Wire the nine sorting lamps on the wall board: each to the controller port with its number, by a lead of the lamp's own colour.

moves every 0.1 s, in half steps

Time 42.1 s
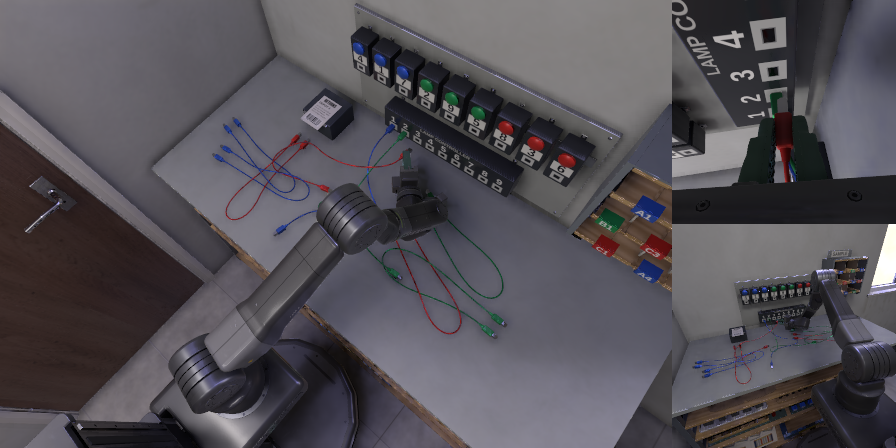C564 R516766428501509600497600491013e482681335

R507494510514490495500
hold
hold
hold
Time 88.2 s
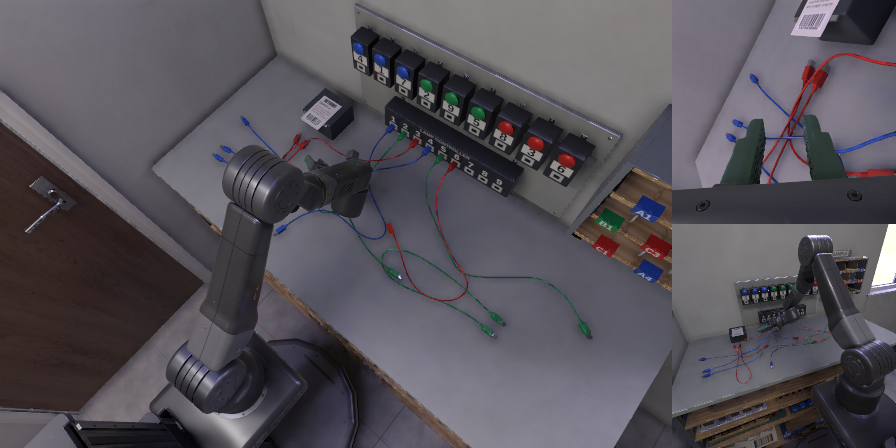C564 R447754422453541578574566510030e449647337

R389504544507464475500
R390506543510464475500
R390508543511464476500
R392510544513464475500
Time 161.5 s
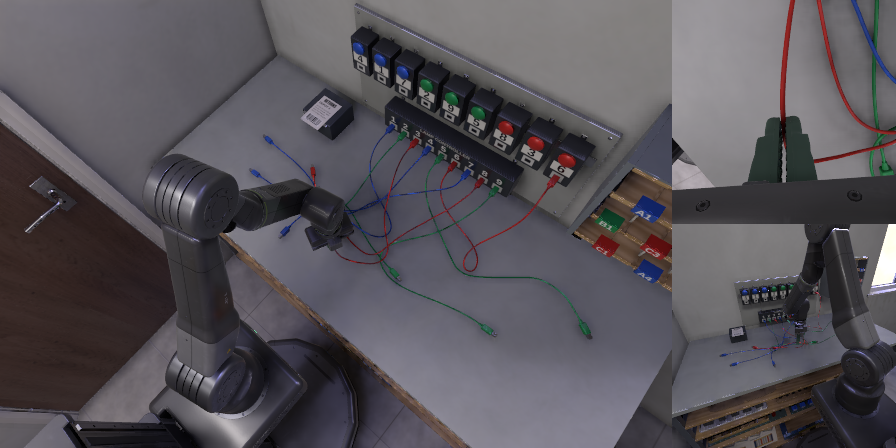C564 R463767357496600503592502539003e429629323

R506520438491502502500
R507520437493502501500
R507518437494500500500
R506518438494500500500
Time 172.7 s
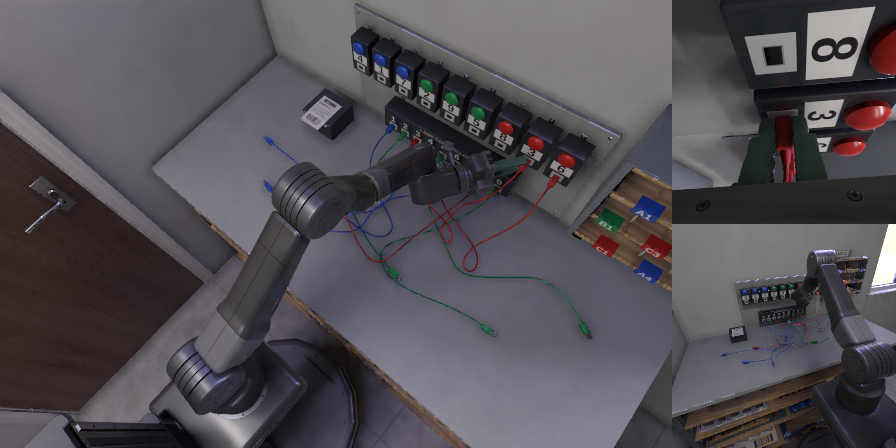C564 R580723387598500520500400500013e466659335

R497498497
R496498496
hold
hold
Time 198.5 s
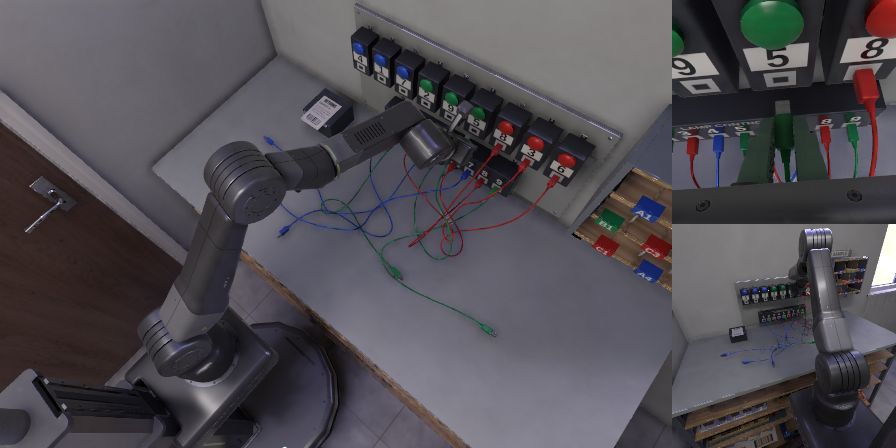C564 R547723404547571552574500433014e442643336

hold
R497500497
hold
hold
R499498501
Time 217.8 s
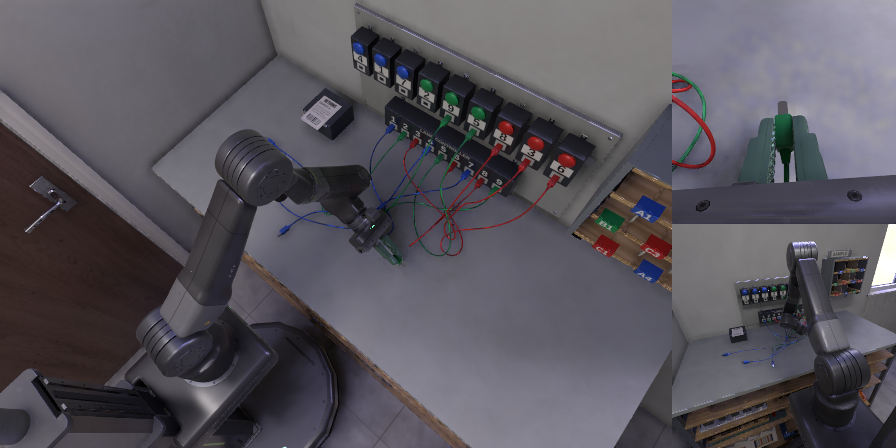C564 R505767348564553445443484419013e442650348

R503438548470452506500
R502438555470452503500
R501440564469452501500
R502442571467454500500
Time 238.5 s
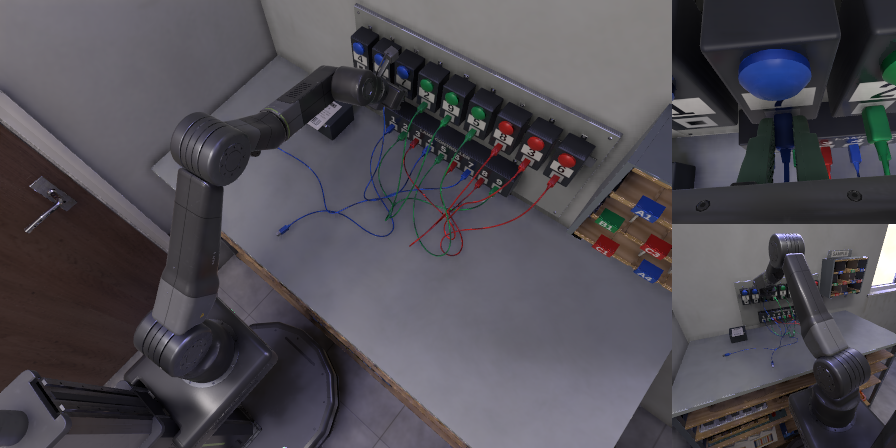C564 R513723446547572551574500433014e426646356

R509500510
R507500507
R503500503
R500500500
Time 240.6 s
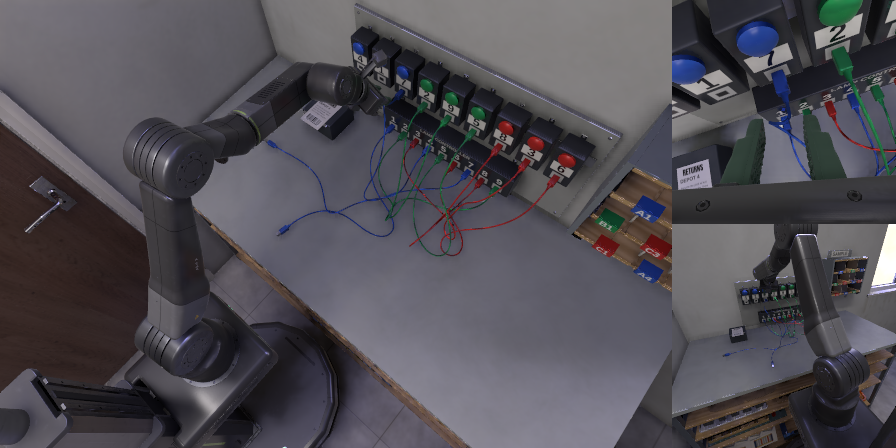C564 R500710433544576548555520419030e416632343

R467500470512542537500
R463504469510542537500
R460510468507542537500
R459518470505544536500
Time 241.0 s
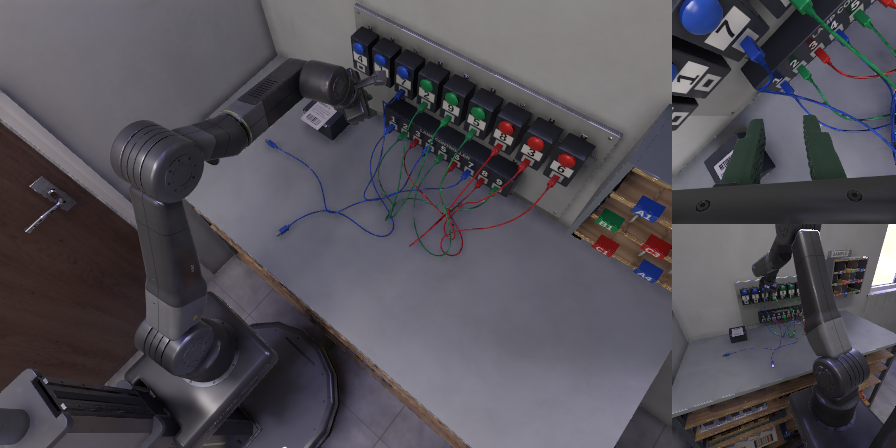C564 R492712427536584541518537409030e413630340

R456522470505544536500
R455526468503544536500
R455528468500546535500
R453532469496546534500
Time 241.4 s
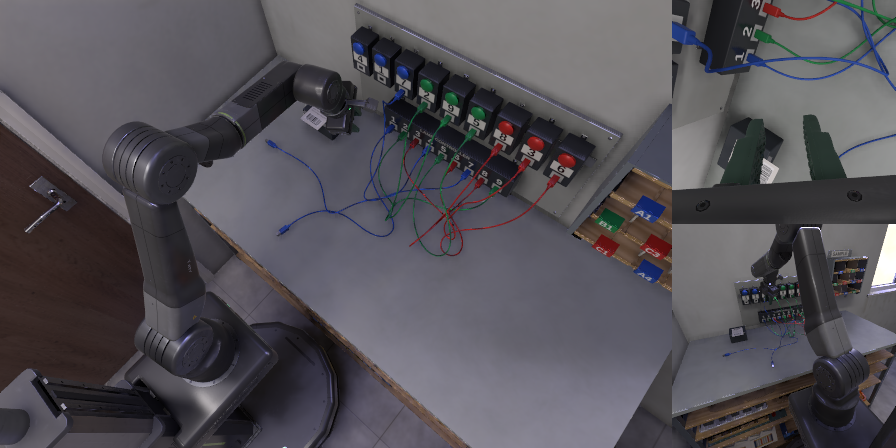C564 R483718420525592532476537411030e411628338

R453534469494546532500
R453538469493548531500
R452540468490548531500
R451542469489546529500
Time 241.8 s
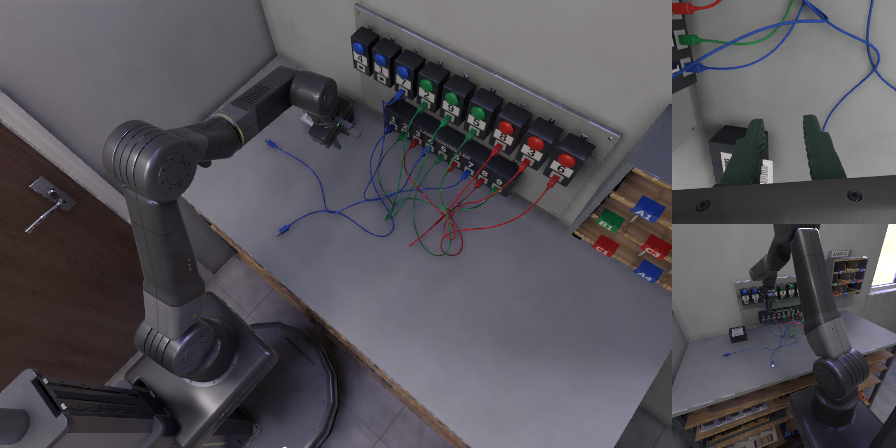C564 R474726415513597521442524422030e411629340

R451542469486546529500
R451544469483548526500
R451544469480548523500
R451544469478548523500
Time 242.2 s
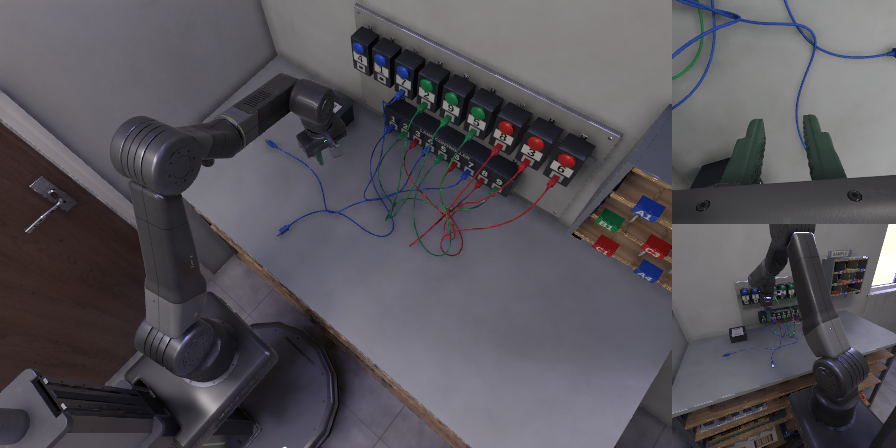C564 R461737408497600504413499451030e411631343

R453544469476548522500
R456542472476548519500
R457542471472546517500
R457542471471546516500
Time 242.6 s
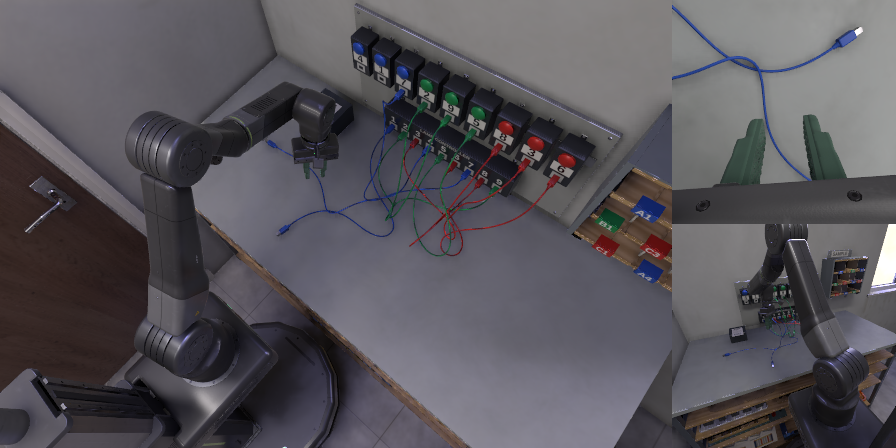C564 R452747401481598488403480487030e413635349

R457542474470546514500
R459538473467546511500
R462536473466544510500
R463536474464542508500
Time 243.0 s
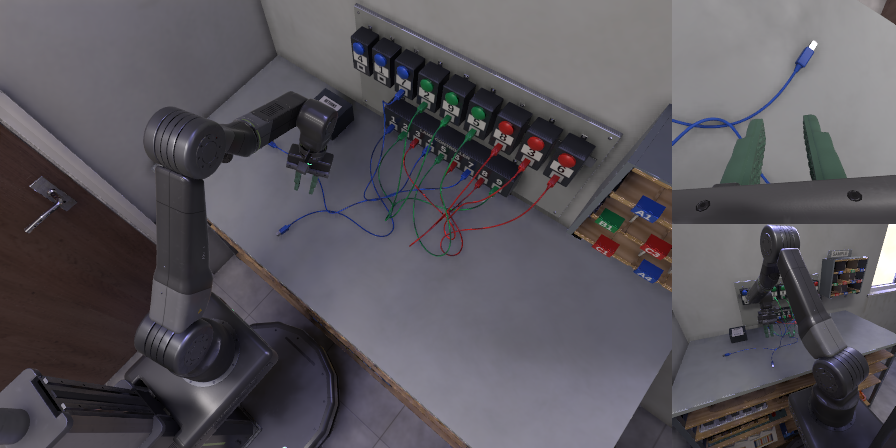C564 R443756396467591473407474527030e416641356

R466534477463542507500
R469532477463542504500
R471530477462542502500
R474526480462538502500
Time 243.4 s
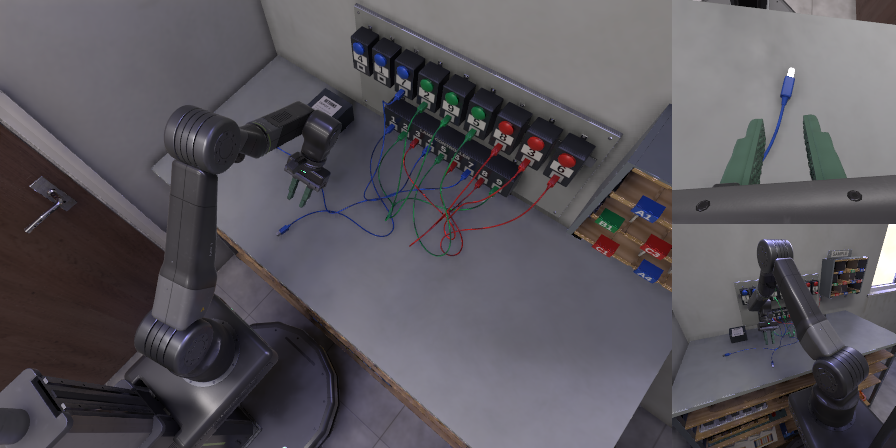C564 R436763392454580461422485560030e420649363

R478524482465534500500
R484518485469528499500
R488512490476522500500
R495506494486512499500
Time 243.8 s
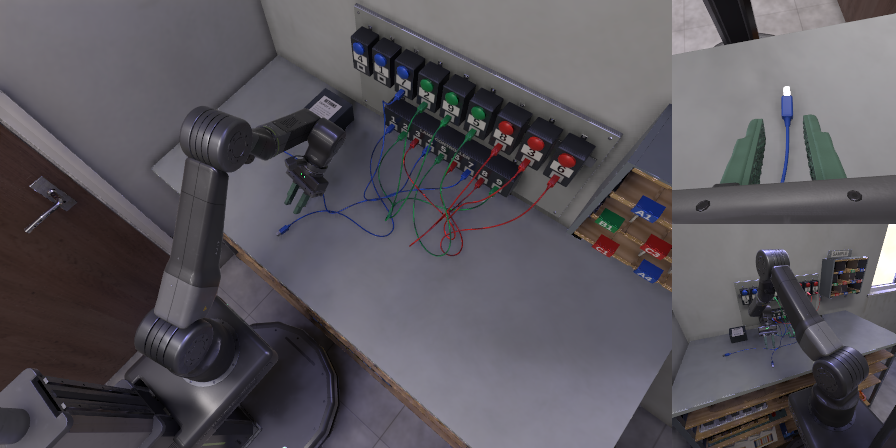C564 R433767389446571454435500576030e423656368

hold
hold
R476528479503502500496
R452556462501504501500
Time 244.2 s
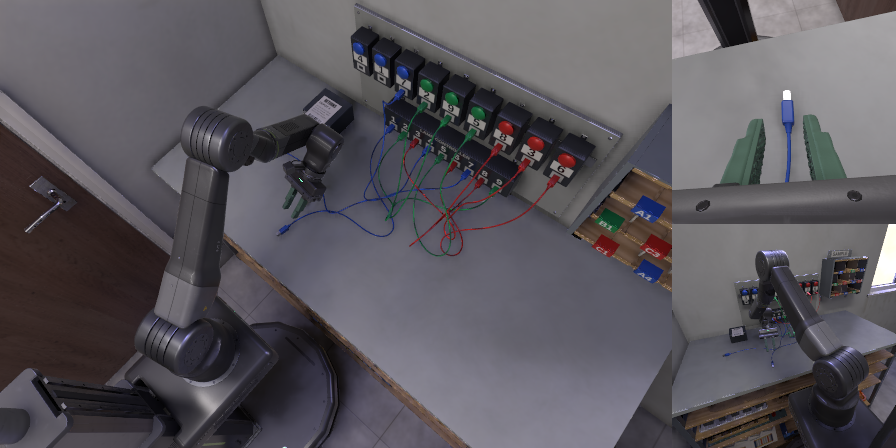C564 R431769388446571455436500577030e423657369

R454562464500504500500
R467556476500504500500
R481546485
R489534491
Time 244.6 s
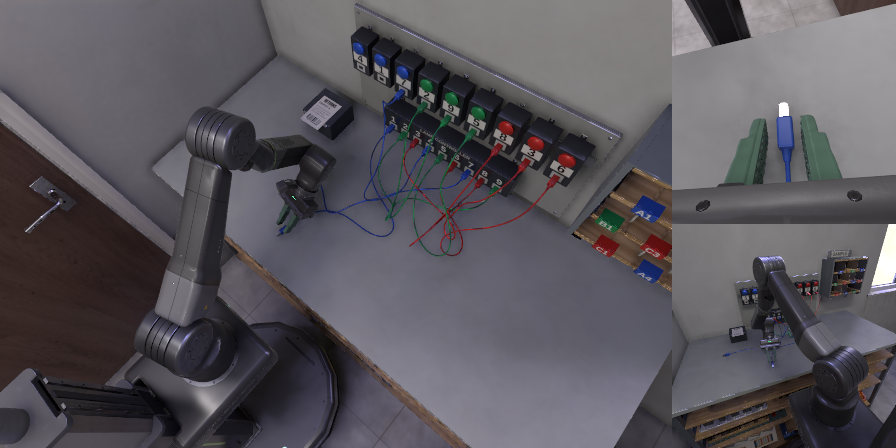C564 R423783382444570456438500579026e422661373

R495522494501500499500
R499512499
R501504499
hold
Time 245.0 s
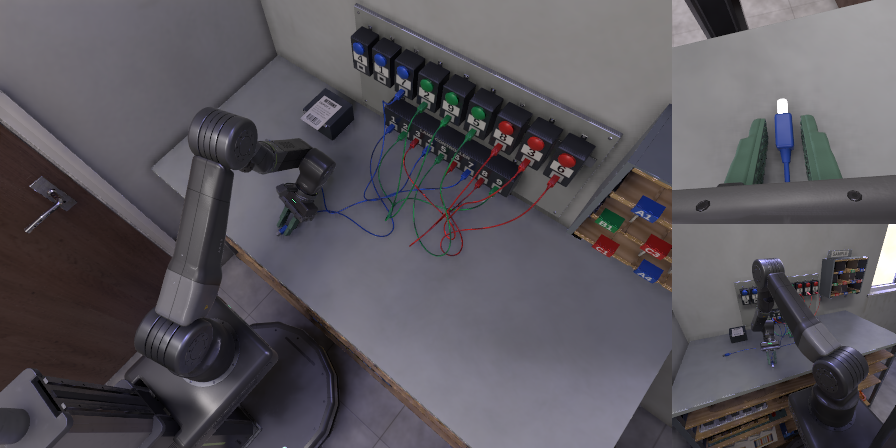C564 R423785382444571456438500579026e423663374

R500500497500500500474
hold
R499498499
hold
hold
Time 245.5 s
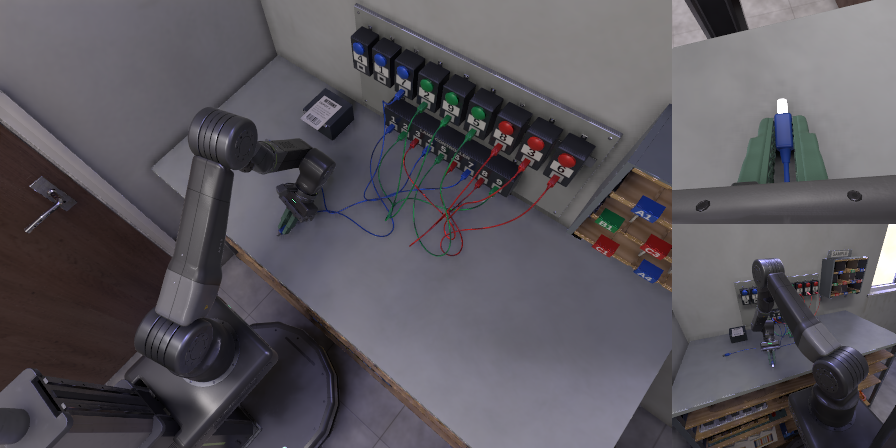C564 R423785382444571456438500579013e423663374

hold
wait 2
R500472497501494499500
R503446497504486499500
R506444497510468499500
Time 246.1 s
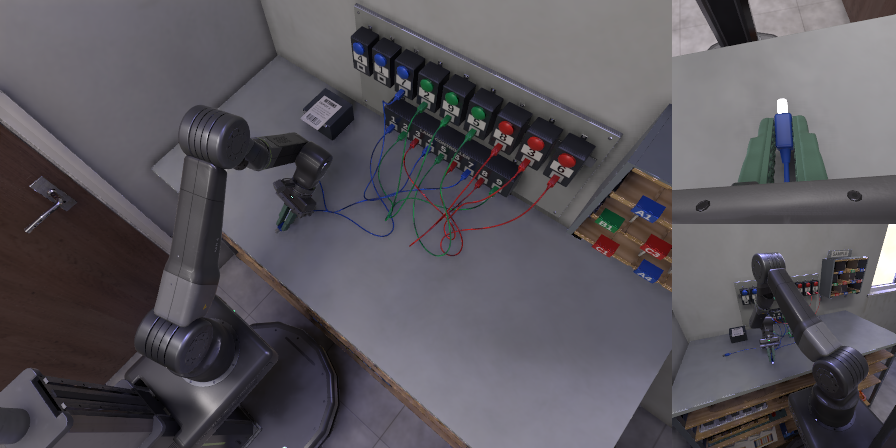C564 R424778381449572454432499573013e420659372

R509458498513452496500
R511466501514444495500
R515466505513444496500
R520466507511442498500
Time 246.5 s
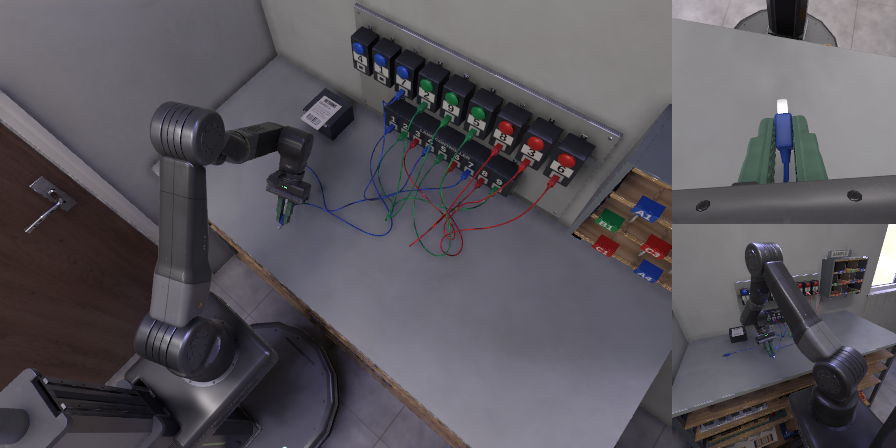C564 R427770382472578445408495539013e411651369

R522466510510442499500
R523466514507442499500
R526466517504442499500
R529466520503442497500
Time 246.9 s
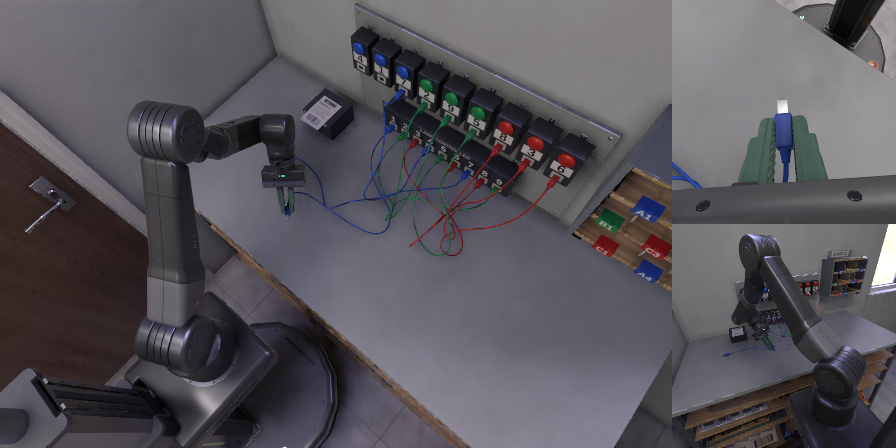C564 R432763386498581442400494495013e404647367

R530466524501442499500
R533466527499442499500
R534466529496442498500
R537466531493442498500
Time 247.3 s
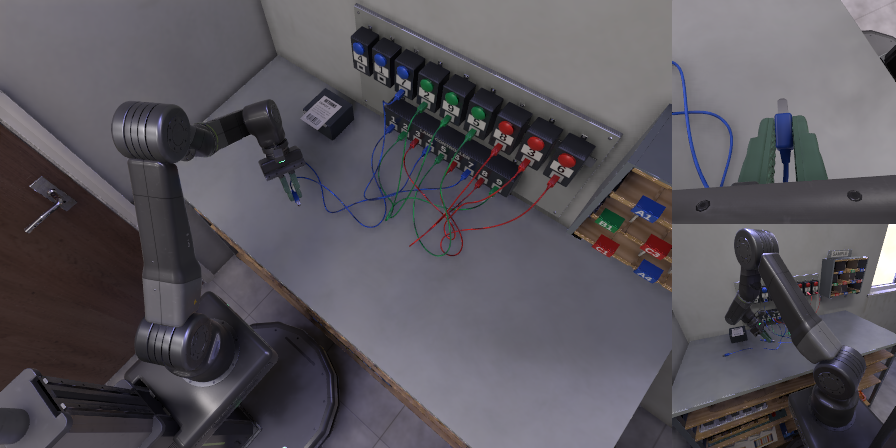C564 R439756393524580445412494453013e398644366

R538466533489442497500
R541466536486444496500
R543464539486444496500
R545464540482444495500
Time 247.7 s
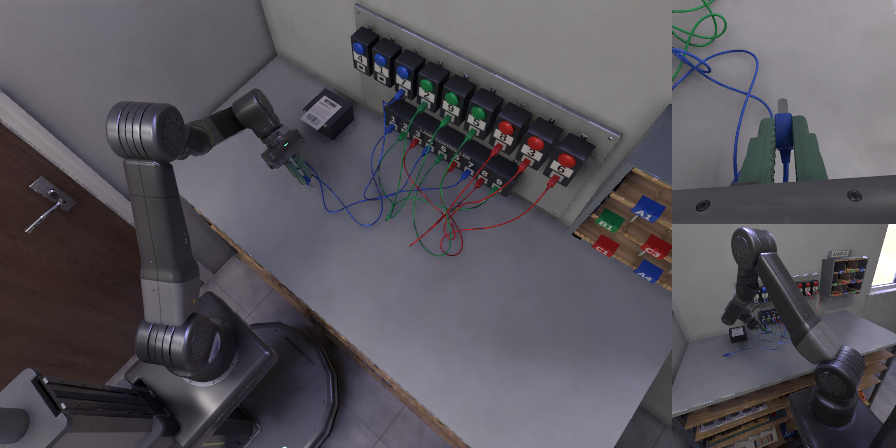C564 R449748402548574452440488421013e396644366

R545466543479446495500
R545468546475448493500
R547466546472450493500
R547466546471450492500
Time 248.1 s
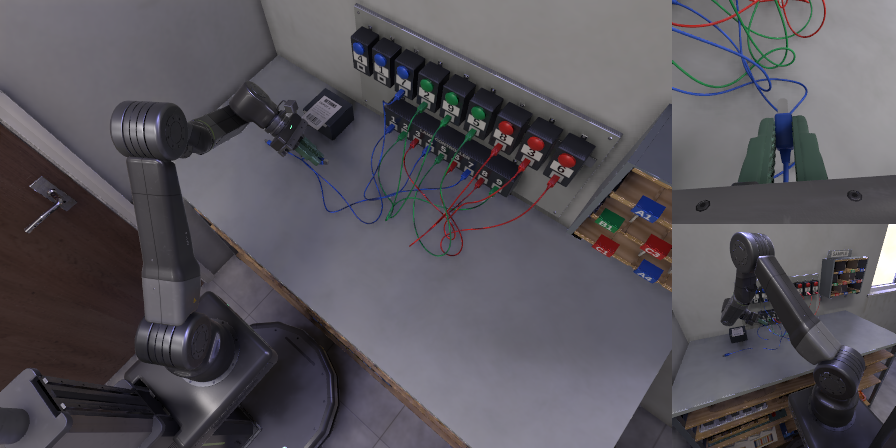C564 R459741412568562462473473408013e396646368

R549468548469452490500
R547468549467454490500
R547470549464456490500
R547470549461458487500
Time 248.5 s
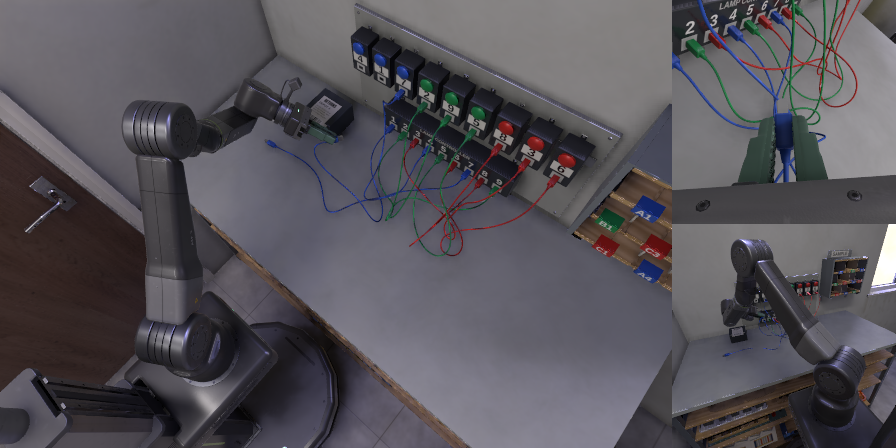C564 R469735424584547473502449414013e399650371

R549472548460460485500
R547474549457464485500
R544474549455466484500
R543476547455468484500
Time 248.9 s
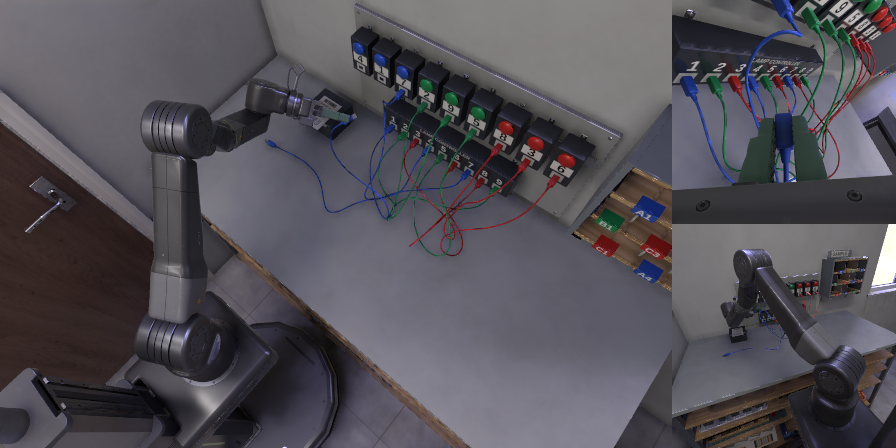C564 R479729435594530484514422438013e403655375

R542478546454468482500
R540480544453472481500
R540482542453474481500
R538484541454478479500
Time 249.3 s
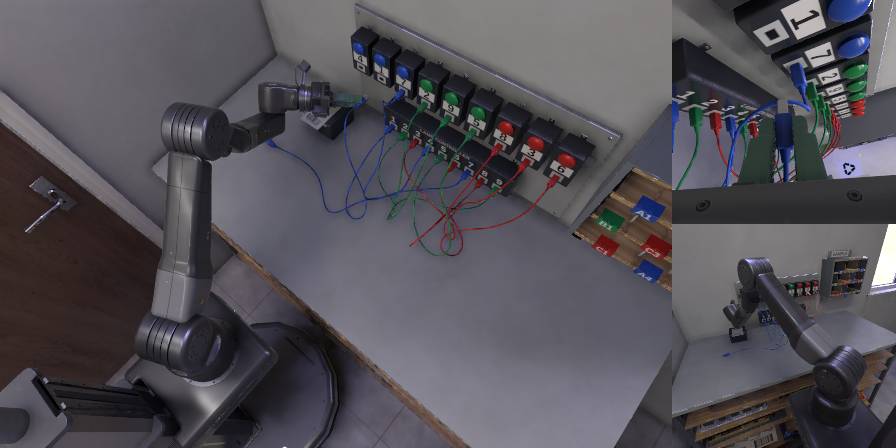C564 R488725446599513497511404473013e409662378

R534488537457480480500
R526492528463484483500
R520492519471490486500
R511494509485494492500
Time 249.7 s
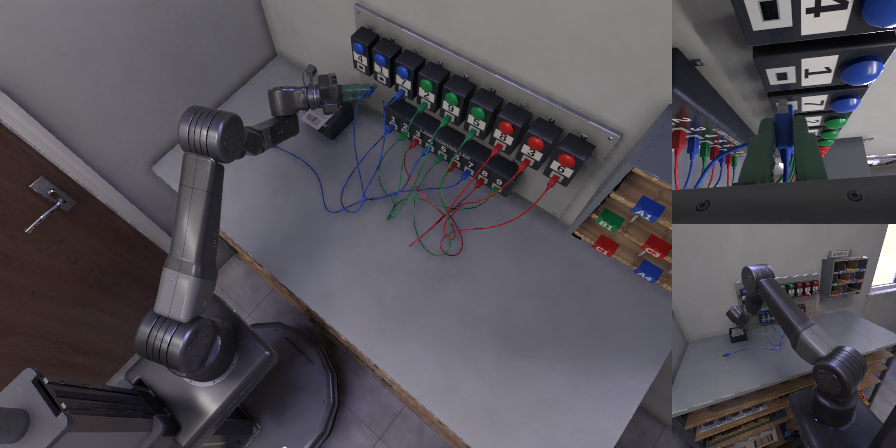C564 R494724452600501505501400499013e414667380

hold
hold
hold
R510498508500500500500
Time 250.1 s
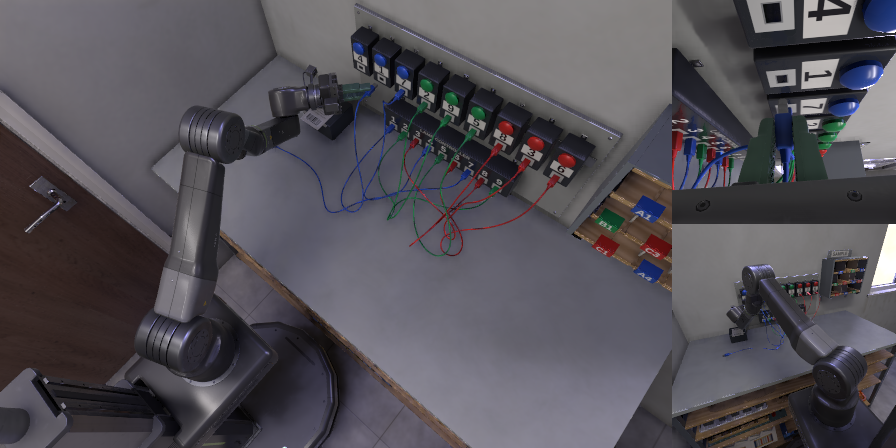C564 R494724452600500505500400500013e415667380

R519496518499500501500
R518498516
R512498510
R511498509
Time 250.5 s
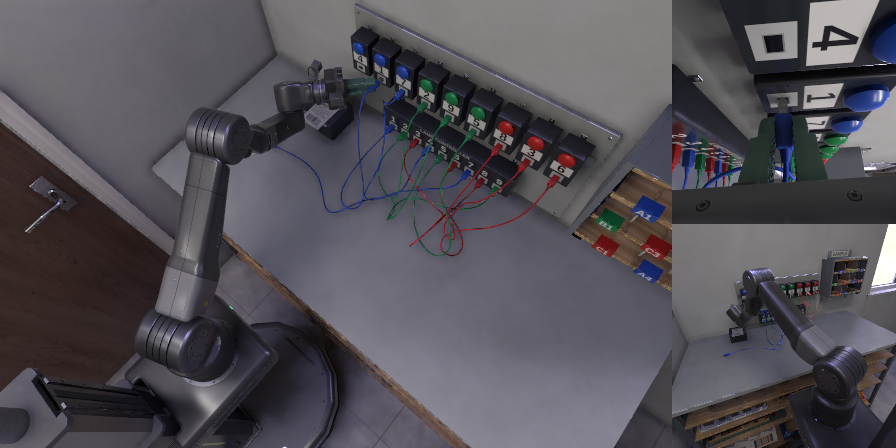C564 R497724456600501505501400501013e416671382

R512498510
R514498512
R515498513
R514498512
